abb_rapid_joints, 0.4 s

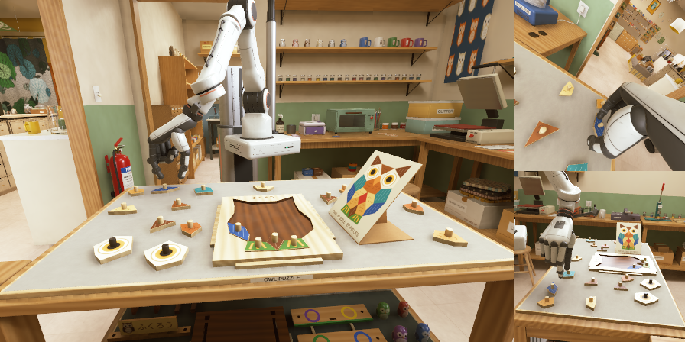R joints 47 20 119 -70 50 103, 330 -462 906, 0 -1 -100, -47 -88 0, 26, tips 21 34 177, 21 100 179, 9 62 105, -14 57 93, -31 55 84. Torso joints 545. Base. Camera 1107 -564 1119, -85 45 -27, 48 88 -1
MoveAbsJ [46.6,20.4,119.0,-70.3,50.0,102.9], vmax, fine, tool0;
g_MoveTo 25.9;
Set_thumb [21.1,33.7,176.9];
Set_index [21.2,100.1,178.5];
Set_middle [9.2,61.7,105.4];
Set_ring [-14.1,56.9,93.4];
Set_little [-30.6,55.3,84.3];
Set_torso [544.7];
Set_base [0.0,0.0,0.0];

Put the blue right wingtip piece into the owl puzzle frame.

MoveAbsJ [52.2,18.5,122.9,-73.0,46.4,104.2], vmax, fine, tool0;
g_MoveTo 25.5;
Set_thumb [21.5,34.0,176.9];
Set_index [21.0,99.5,178.5];
Set_middle [9.0,61.3,104.8];
Set_ring [-14.0,56.9,93.0];
Set_little [-30.3,55.8,83.7];
Set_base [-0.1,0.0,0.0];
